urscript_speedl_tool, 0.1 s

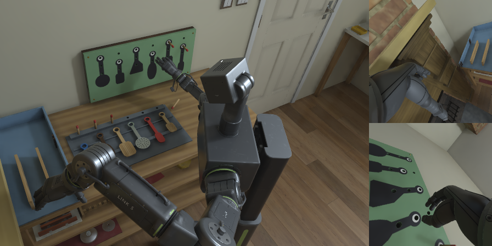R -36 1026 1461, -57 4 82, -54 -77 -34, 19, tips 12 23 105, 20 55 106, 5 55 105, -8 34 53, -18 33 48. L -230 729 418, 0 100 0, 100 0 2, 81, tips 13 10 103, 18 -89 104, 3 -90 105, -11 -90 102, -24 -88 86. Base. Camera 1276, 7 71 70, 99 -10 0

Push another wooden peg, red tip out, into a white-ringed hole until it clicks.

speedl(in_tool([-0.005, 0.002, 0.005, 0.00, 0.00, 0.00]), a=5) # right
rq_move(232) # right
set_thumb([0.000, 0.000, 0.000]) # right
set_index([0.000, 0.000, 0.000]) # right
set_middle([0.000, -0.004, -0.010]) # right
set_ring([0.000, 0.000, 0.000]) # right
set_little([0.000, 0.000, 0.000]) # right
speedl(in_tool([0.000, 0.000, 0.000, 0.00, 0.00, 0.00]), a=5) # left
rq_move(0) # left
set_thumb([0.000, 0.000, 0.000]) # left
set_index([0.000, 0.000, 0.000]) # left
set_middle([0.000, 0.000, 0.000]) # left
set_ring([0.000, 0.000, 0.000]) # left
set_little([0.000, 0.000, 0.000]) # left
set_base([0.000, 0.000, 0.00])
